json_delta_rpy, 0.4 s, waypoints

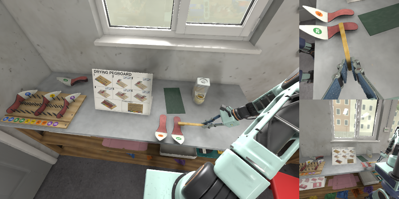R 432 -177 50, 7 59 -81, 100 0 9, 13. Base. Head 6 49. Camera -2 142 756, 66 7 -75, 10 -99 0

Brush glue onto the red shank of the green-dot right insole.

{"arm": {"position": {"x": 0.9, "y": 37.5, "z": -1.2}, "rotation": {"roll": -0.4, "pitch": 0.0, "yaw": 0.0}, "grip": 0.07}, "base": {"forward": 0.0, "left": 0.1, "turn_left": 0.0}, "head": {"pan": -0.2, "tilt": -0.1}}
